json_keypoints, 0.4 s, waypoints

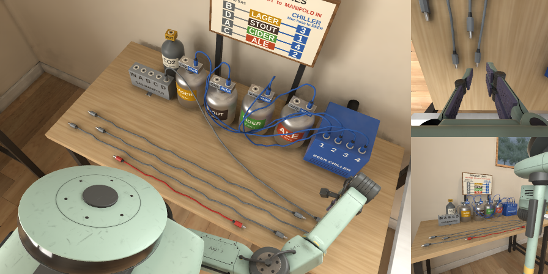R 580 -493 867, 0 0 -100, 100 1 0, 28. Base. Camera 65 -249 1950, 47 23 -85, 46 -89 1
{"arm": {"points": [579.6, -492.7, 987.4, 556.2, -492.7, 867.3, 603.8, -492.5, 867.4]}, "base": [0.0, 0.0, 0.000]}

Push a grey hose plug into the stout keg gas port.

{"arm": {"points": [576.8, -465.0, 952.8, 553.4, -463.9, 832.8, 600.9, -467.2, 832.9]}}
